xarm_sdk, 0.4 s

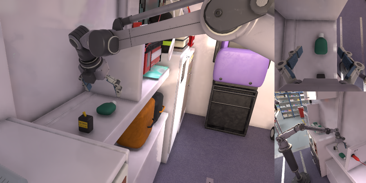R 615 -379 85, -1 -55 -84, -100 0 0, 106. Camera 288 243 362, 29 -89 -36, -94 -33 6
arm.set_servo_cartesian([615.4, -378.7, 84.9, 179.7, -33.1, -90.0])
arm.set_gripper_position(850)

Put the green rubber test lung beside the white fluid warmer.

arm.set_servo_cartesian([610.7, -393.8, 41.1, 179.7, -33.1, -90.0])
